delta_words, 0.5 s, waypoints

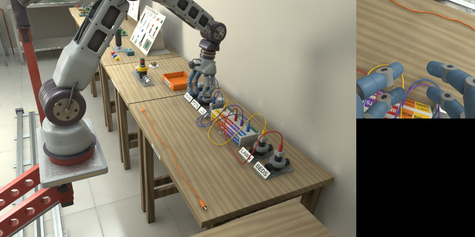R 96 553 1130, -16 98 -13, -69 -2 72, 28, tips 18 -22 147, 18 22 147, -18 22 147, -18 -22 147. Base. Camera 1602, 1 51 86, 100 -2 0

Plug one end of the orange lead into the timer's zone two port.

R right 8 down 4 near 137 tipnear 18 ccw 25 tipleft 12 close 1t500500500i500500500m500500500r500500500 B500500500
